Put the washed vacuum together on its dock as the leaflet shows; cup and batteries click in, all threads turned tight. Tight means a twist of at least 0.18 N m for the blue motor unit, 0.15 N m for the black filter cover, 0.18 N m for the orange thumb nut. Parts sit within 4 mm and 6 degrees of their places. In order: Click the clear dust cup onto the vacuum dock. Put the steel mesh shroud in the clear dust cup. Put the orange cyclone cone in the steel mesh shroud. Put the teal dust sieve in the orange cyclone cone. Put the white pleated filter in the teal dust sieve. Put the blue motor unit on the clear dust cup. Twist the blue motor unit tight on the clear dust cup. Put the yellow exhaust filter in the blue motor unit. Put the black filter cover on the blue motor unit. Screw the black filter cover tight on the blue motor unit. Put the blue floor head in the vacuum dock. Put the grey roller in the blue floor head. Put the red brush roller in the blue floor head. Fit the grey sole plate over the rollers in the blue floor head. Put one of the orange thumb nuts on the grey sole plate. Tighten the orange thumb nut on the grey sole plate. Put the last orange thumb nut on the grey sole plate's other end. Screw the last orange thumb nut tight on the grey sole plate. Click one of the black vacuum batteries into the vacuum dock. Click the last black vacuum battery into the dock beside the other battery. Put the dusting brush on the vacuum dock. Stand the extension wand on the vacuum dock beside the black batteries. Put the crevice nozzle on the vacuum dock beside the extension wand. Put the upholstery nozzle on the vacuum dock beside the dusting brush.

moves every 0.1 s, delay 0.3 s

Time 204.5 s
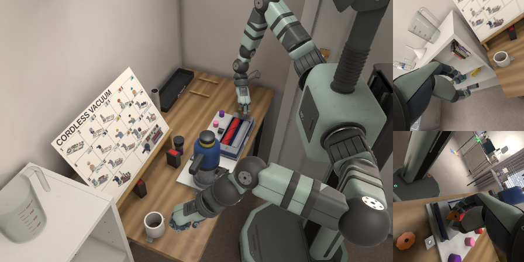C545 R553751531499600500510500400020t513522604i520553605m505555605r492536547e566636554 L492695360500600500600500501026t513480605i520442606m506442605r491466555e578640330

R502501499502500501500
R502501499
R501501499
R501503500
R501505500
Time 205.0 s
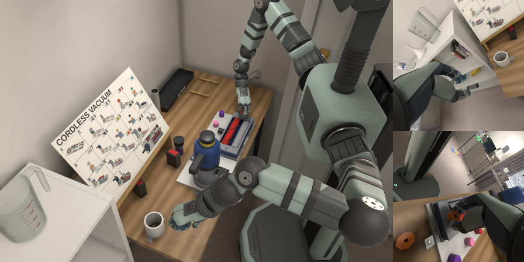C545 R553752530498600502510502401020t513522604i520553605m505555605r492536547e566636553 L493695359500600500600500501026t513480605i520442606m506442605r491466555e578640330

R501507500
R501508500
R501505500
hold
hold
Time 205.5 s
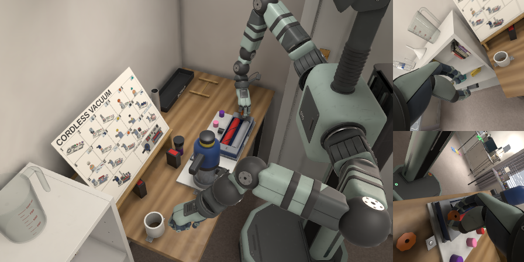C545 R553753530498600502510502401020t513522604i520553605m505555605r492536547e565638554 L493695359500600500600500501026t513480605i520442606m506442605r491466555e578640330

R500501500500509500500t502514496m500494498
R500501500500520500500t502515496i499493498
R500500500500532500500
R500500500501541500500i498493498
R500501500501545500500
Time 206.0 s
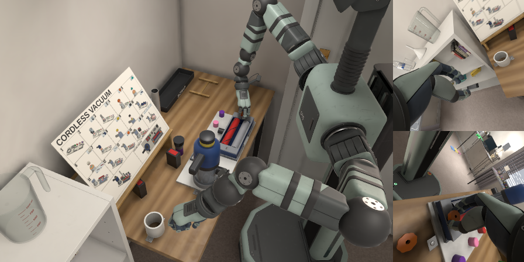C545 R553755530499600502505502400020t513522604i520553605m505555605r492536547e566639555 L493695359500600501600500501026t513480605i520442606m506442605r491466555e578640330

R500501501500545500500
R499500501500545500500e512507507
R499501501500544500500
R500501501500537500500e500509504
R500500501501527500500
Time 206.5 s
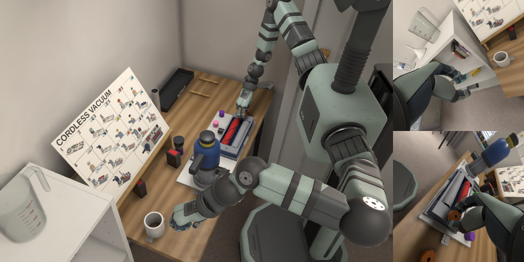C545 R553755530500600503444503417020t513522604i520553605m505555605r492536547e579640563 L493695359500600501600500501026t513480605i520442606m506442605r491466555e578640330

R500500501501514500500
R501500501500505501500
hold
R500501501500500500500
hold
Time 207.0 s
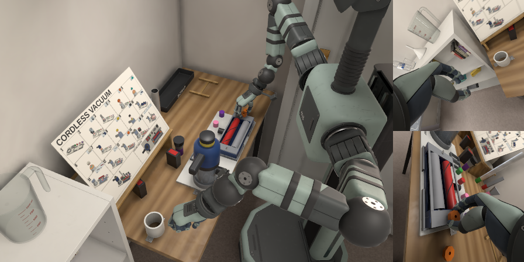C545 R552755530502600502405503468020t513522604i520553605m505555605r492536547e581644564 L493695359500600501600500501026t513480605i520442606m506442605r491466555e577640330

hold
Rt501512497i499495499m500495499
Rt500504499i500498499m500498499
Rt500499500i500501500m500501500
hold
R501500501i500501500m500501500
Rt500499500i500501500m500501500
Rt500497500i500503500m500503500
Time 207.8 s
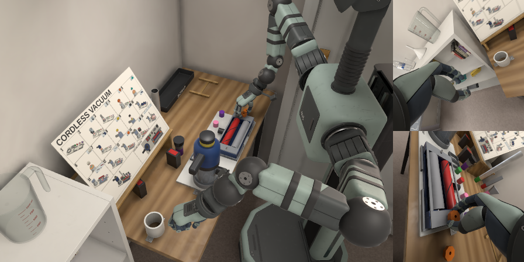C545 R552755530502600502405502470022t513520604i520554605m505555605r492536547e581644565 L493695359500600501600500501026t513480605i520442606m506442605r491466555e577640330

Rt500495500i499508500m500505500r500499502
Ri499508500m500505500r500499504
Rt500499500i500505500r500500505
R501500500500499500500i500501500r500499505
R502499499499491500500t499498500i500503500m500505500r500499504
R503498499499481500500t499496500i500504500m500506500r500499503
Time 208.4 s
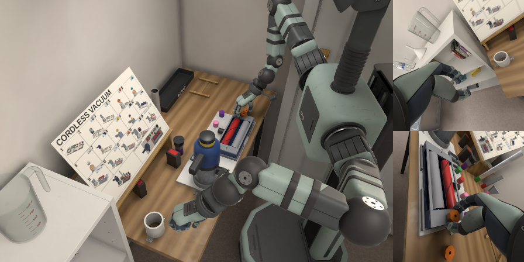C545 R552755531502600502405503470033t513516605i520561605m506560605r492535549e581644565 L493695359500600500600500501026t513480605i520442606m506442605r491466555e577640330

R503498500499470500500
R502499500499461500500r500500501
R501500500500458500500
R501500500500458500500 L501500500
R501499500499457500500
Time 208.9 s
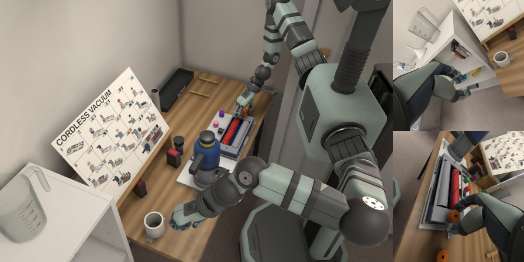C545 R553755531501600502421502438042t512512605i520567605m506567605r492534555e578641562 L493695359500600500600500501026t513480605i520442606m506442605r491466555e577640330

R501499500499457500500
R501499500500457500500
R502499499500458500500
R502499499499458500500
R502500500499458500500
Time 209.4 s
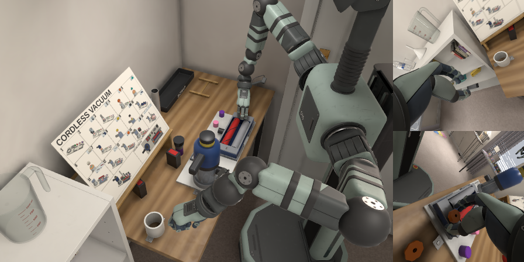C545 R553755531500600502491502400043t512512605i520567605m506568605r492534555e565639555 L493695360500600500600500501026t513480605i520442606m506442605r491466555e577640330

R501500500500458500500
R501500500500459500500
R501499500500466500500
R500499498500476500500t500502500i500498500m500499500
R493500487500488500500t500505500i500495500m500495500
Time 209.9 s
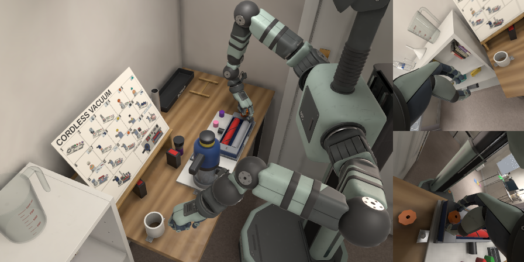C545 R553755531499600501566502425043t512512605i520567605m506568605r492534555e546639535 L493695360500600500600500501026t513480605i520442606m506442605r491466555e578640330

R489500478500496501500
R501500486t500501500i500499500m500499500
R518499500t500505499i500498500m500499500
R524500516t500501500i500499500e498505501
R520500527t501504500i500498500m500498500e490516491
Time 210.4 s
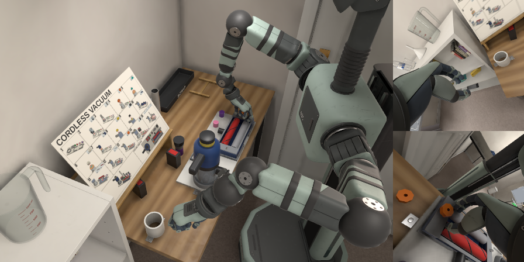C545 R550755525498600501586502449036t512515605i520563605m506564605r492534555e538640519 L493695359500600501600500501026t513480605i520442606m506442605r491466555e578640330

R512500532t507511499i500495499m500496499r500500498e489520492
R502500529t511522497i499493498m500493498e495515502
R489500514t505519496m500493498r500500497e499507504
R481500499t501494501i500504501m500502501r500500502
R478500483m500505502
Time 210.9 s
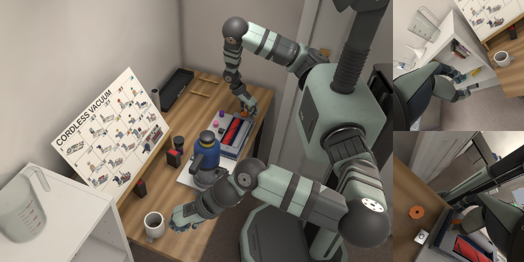C545 R557755534498600501586502449028t511519604i520559605m506561604r492534554e535644516 L492695359500600501600500501026t513480605i520442606m506442605r491466555e578640329

R481499473500500500500m500506502
R488500470
R499501475m499497500
R513500488t500499500m499498500
R523499502
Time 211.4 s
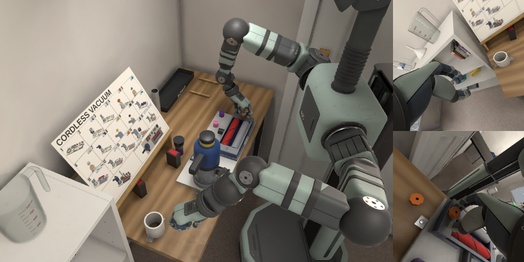C545 R549755529498600500586502449034t513518604i521566606m506564606r492534555e534645514 L493695360500600500600500501026t513480605i520442606m506442605r491466555e578640330

R525499516
R521500527
R511500532
R502500528t510509501
R489500514t505506500
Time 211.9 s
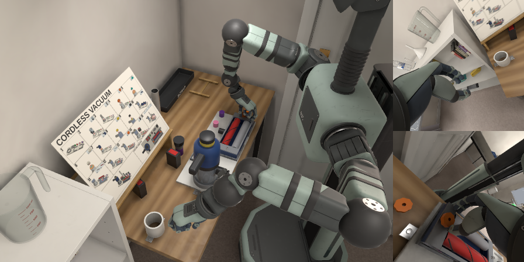C545 R556755527497600500586503449038t503511604i520562605m505562605r492534556e534644511 L493695359500600501600500501026t513480605i520442606m506442605r491466555e578640329

R480500498t501502500
R478500483
R481500474t499499500
R489500471
R499500475m500496499
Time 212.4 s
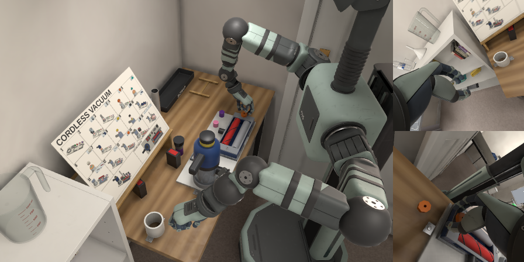C545 R552755535498600501586502448033t513517605i520562605m505563606r492534556e535646517 L493695360500600500600500501026t513480605i520442606m506442605r491466555e578640330

R513500488
R523499501
R525499516
R521500527
R512500532t506503500
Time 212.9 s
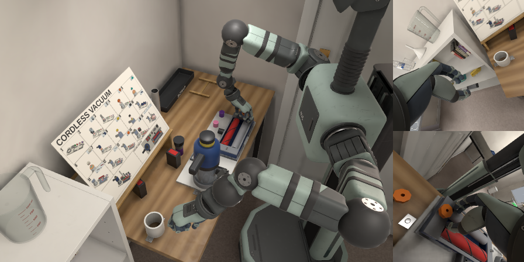C545 R552755524498600501586502449033t513517605i520562605m505562605r492534556e534644510 L492695359500600501600500501026t513480605i520442606m506442605r491466555e578640330

R502500529t510509500
R488500514t505506500
R480500498t501502500
R478500483t500499500
R482500473i500501500m500501500
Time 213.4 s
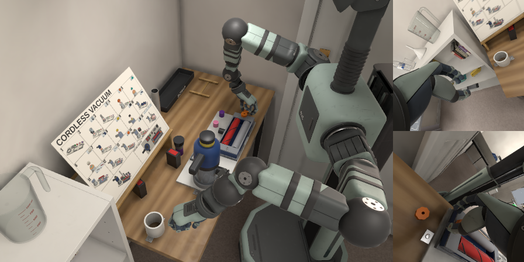C545 R557755536498600500586502448034t512515604i520562605m505562605r492534556e534646517 L493695359500600501600500501026t513480605i520442606m506442605r491466555e578640329

R489500471
R499500477t500498500
R510500499t500499500
R516499518
R513499518m500501500
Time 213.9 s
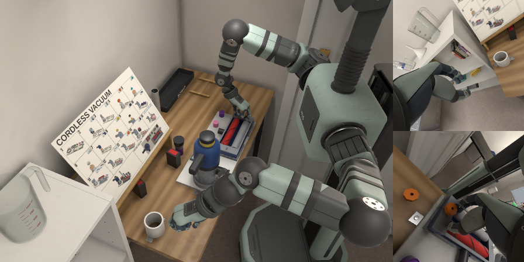C545 R548755526498600501586502449035t513516604i520564606m505563605r492534556e534644512 L493695359500600501600500501026t513480605i520442606m506442605r491466555e578640330

R506500507
hold
hold
R490499486500500499500t500501500i500499500m500498500
R484499476t500504500i500497500
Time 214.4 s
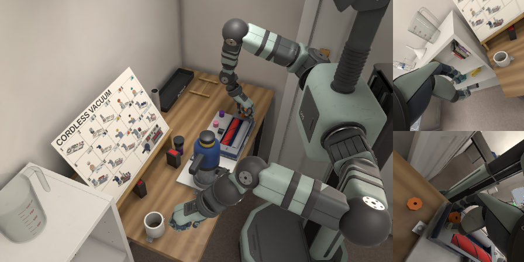C545 R553755531498600500586502448036t513515604i520563605m505564605r492534556e534645514 L493695360500600500600500501026t513480605i520442606m506442605r491466555e578640329

R498499484500500499500t500501500i500499500
R516499500
R523500516
R521500527
R511500531
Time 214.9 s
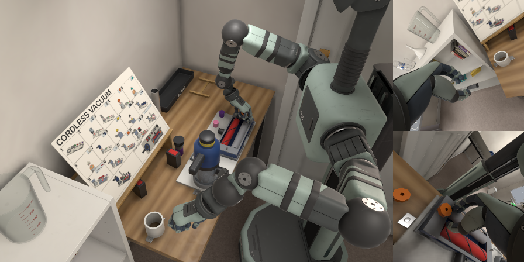C545 R551755524500600501586501448032t513517604i520561605m505562605r492534556e534644510 L492695359500600501600500501026t513480605i520442606m506442605r491466555e578640330

R501500527t508506501
R488500513
R480500499t501501500
R478500483
R481500473t499500500
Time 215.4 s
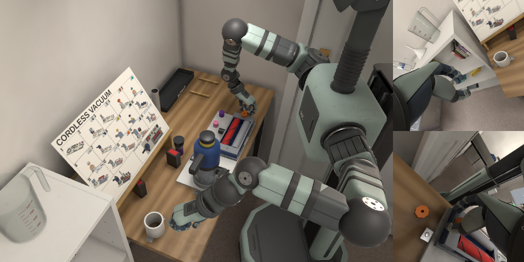C545 R556755536500600500586500448034t513516605i520562606m505562605r492534556e534646516 L493695360500600500600500501026t513480605i520442606m506442605r491466555e578640329

R488500470t499500500m498493499
R498500475m499494499
R513500488i499495500m500499500
R523499502i500499500
R525499516m500501500
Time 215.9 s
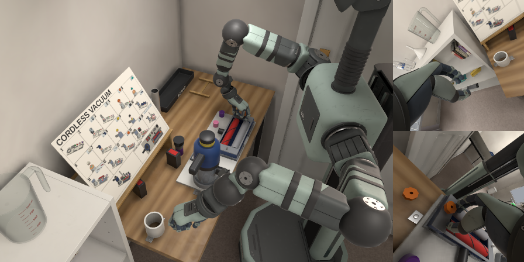C545 R547755526500600500586500449034t513516605i520564606m505562605r492534556e534645512 L493695359500600501600500501026t513480605i520442606m506442605r491466555e578640330

R521500526
R510500530
R501500527t508507500
R488500514
R480500499t501501500
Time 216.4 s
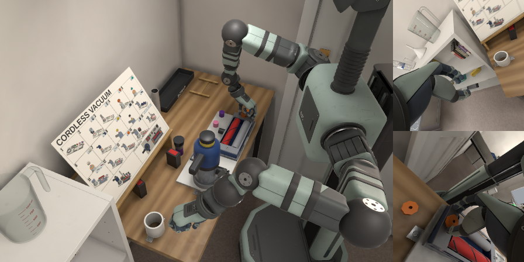C545 R556755531499600500586501449039t507511605i520562606m505562605r492534556e534645513 L493695359500600501600500501026t513480605i520442606m506442605r491466555e578640329

R478500483
R481500473
R488500470m498493499
R498500474i498494499m499494499
R513500487i499495499m500498500
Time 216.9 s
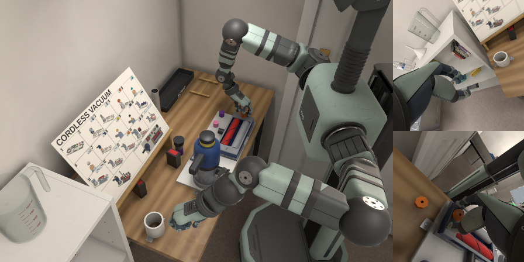C545 R550755532501600500586500448037t513517605i521564606m507569606r492534556e534646516 L493695360500600500600500501026t513480605i520442606m506442605r491466555e578640330

R523500502i500499500m501500500
R525499517m500501500
R521500527
R510500530
R500500527t508507500
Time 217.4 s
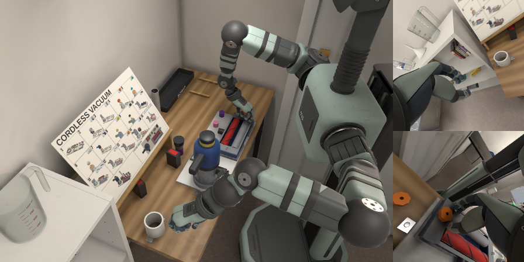C545 R552755524500600501586501449033t513516605i520561605m505561605r492534556e533644510 L492695359500600501600500501026t513480605i520442606m506442605r491466555e578640329

R488500513t503504500
R481500498
R479500483t499500500
R481500473t499499500i500501500m500501500
R488500471m499494499
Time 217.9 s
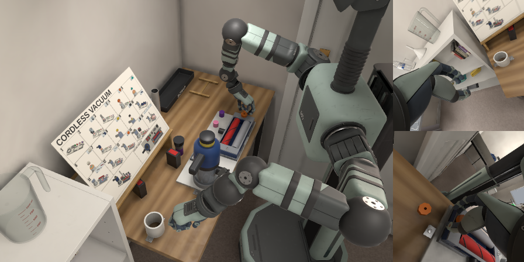C545 R553756536500600500586500448033t513517605i520562606m505562605r492534556e534646517 L493695360500600500600500501026t513480605i520442606m506442605r491466555e578640329

R497500477t500498500i498496499
R510499498m500499500
R516499518
R513500518m500501500
hold
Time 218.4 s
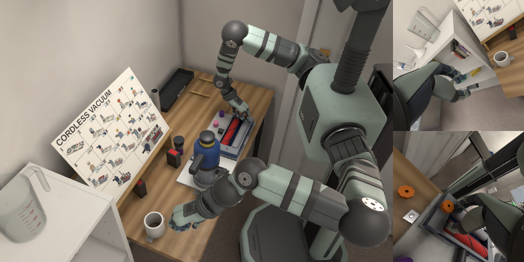C545 R548756525500600500586500449035t513516605i520563605m505563605r492534556e534645511 L492695359500600501600500501026t513480605i520442606m506442605r491466555e578640330

hold
hold
R493499487t500502500i500499500m500499500
R489499476500500501500t500505499m500498499
R502499484t500502500m500499500e501495494
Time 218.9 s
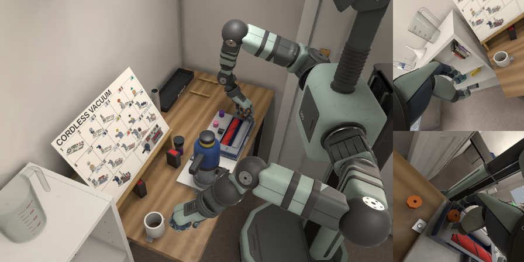C545 R552756530500600500586501448036t513515605i520563605m505564605r492534556e534645513 L493695360500600500600500501026t513480605i520442606m506442605r491466555e578640329

R518499500
R523500516
R519500527t500499500
R511500531
R502500527t508506500
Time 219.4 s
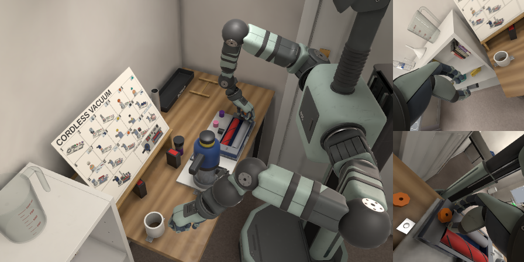C545 R554755525499600500586501448033t512517605i520562605m505563605r492534556e534644511 L493695359500600501600500501026t513480605i520442606m506442605r491466555e578640330

R488500513
R480500498t501501500
R479500483
R481500473t499499500i500501500
R488500471
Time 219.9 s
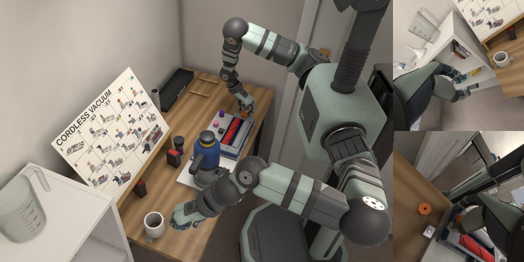C545 R553756536499600500586501448033t513517604i520562605m505563605r492534556e535646517 L493695360500600500600500501026t513480605i520442606m506442605r491466555e578640329

R498500477t500498500m499497499
R510500498t500499500
R517499518m500501500
R513499518
R506500508
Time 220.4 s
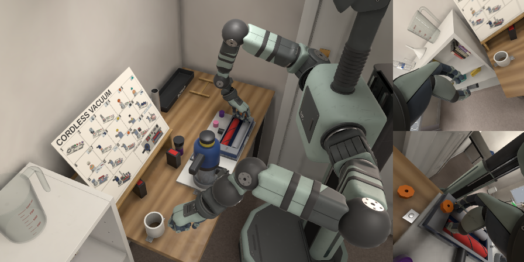C545 R548756524499600500586501449035t513516604i520564605m505563605r492534556e534644512 L492695359500600501600500501026t513480605i520442606m506442605r491466555e578640330

hold
hold
R500500499t500499500i500501500
R500500500t500502500i500499500m500498500
Rt500505500i500496500m500495500
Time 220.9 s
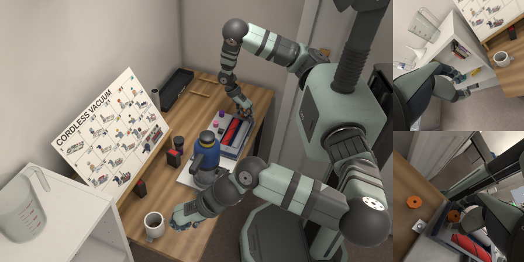C545 R552756530499600500586501448036t513515604i520563605m505564605r492534556e534645514 L493695359500600501600500501026t513480605i520442606m506442605r491466555e578640330

hold
Rt500505500i500496500m500495500
Rt500504500i500496500m500495500
Rt500504500i500496500m500495500
Rt500504500i500496500m500500499
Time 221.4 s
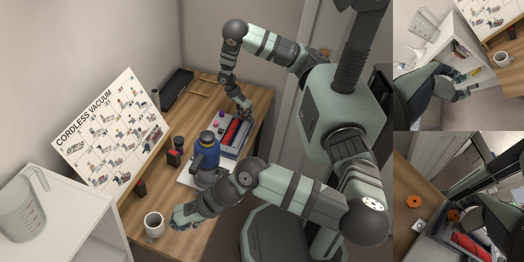C545 R552756530499600500586501448028t513519604i520560605m505559605r492534556e534645514 L493695359500600501600500501026t513480605i520442606m506442605r491466555e578640330

Rt500504499i500499500m500498499
Rt501513496i499495498m500493497r500500498
Rt502521492i499490497m499488496
R501500500500501500500t501516495i499492498m499491497r500500497
R501499500500508500500t501516495i499492498m500491497
R501499500500516500500i499492498r500500498
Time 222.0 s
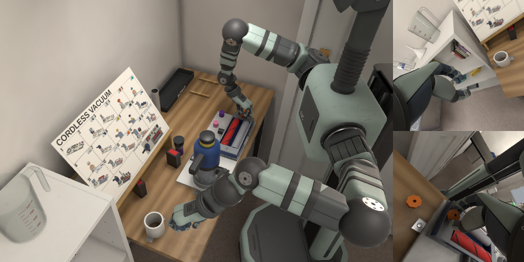C545 R552756530499600500586501448021t513523604i520558605m505557605r492534555e534645514 L493695359500600501600500501026t513480605i520442606m506442605r491466555e578640330

R501500500500526500500r500500498
R501499500500532500500i499491498r500500498
R501499500500528500500
R501499500500520500500t503517495r500500498
R500499500500511500500
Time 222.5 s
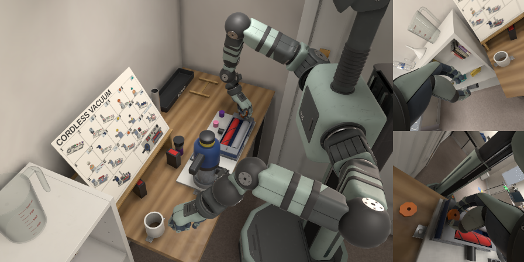C545 R552756530499600501566501425020t512524604i520557605m506556605r492534551e537644523 L493695359500600501600500501026t513480605i520442606m506442605r491466555e578640330

hold
Rt505517495i498492498m499491497r500501498
R501499500500500501500t505518494i498491497
Rt505520493i498490497m499490496
Rt505523491i498488496m499489495r500501499
